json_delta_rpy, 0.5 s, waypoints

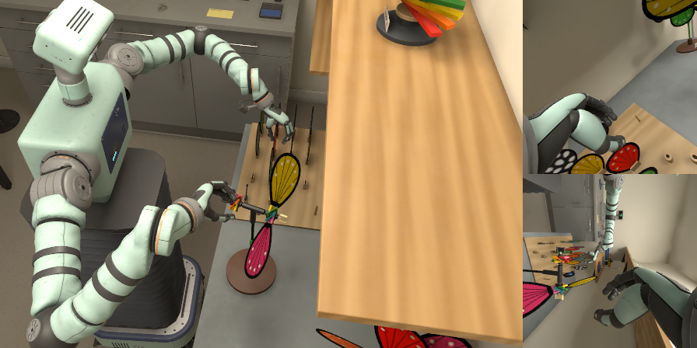R 415 -283 1281, 70 22 -67, -8 97 23, 26, tips 13 20 104, 20 59 106, 5 58 105. L 520 170 1047, 3 -22 -98, -97 21 -8, 26, tips 12 -20 104, 20 -58 105, 5 -59 105. Base. Camera 480 -810 1994, -1 66 -75, 100 5 3

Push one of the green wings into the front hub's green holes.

{"right": {"position": {"x": 0.1, "y": 0.1, "z": 0.0}, "thumb": {"thumb_x": 0.1, "thumb_y": -0.1, "thumb_z": 0.0}, "index": {"index_x": 0.0, "index_y": -0.3, "index_z": -0.4}, "middle": {"middle_x": 0.0, "middle_y": 0.2, "middle_z": 0.1}}, "left": {"position": {"x": -16.7, "y": 56.3, "z": -101.1}, "rotation": {"roll": 12.3, "pitch": 0.9, "yaw": 7.9}, "thumb": {"thumb_x": -0.1, "thumb_y": -0.1, "thumb_z": 0.0}, "index": {"index_x": 0.0, "index_y": -0.1, "index_z": 0.0}, "middle": {"middle_x": -0.1, "middle_y": -0.8, "middle_z": 0.0}}}
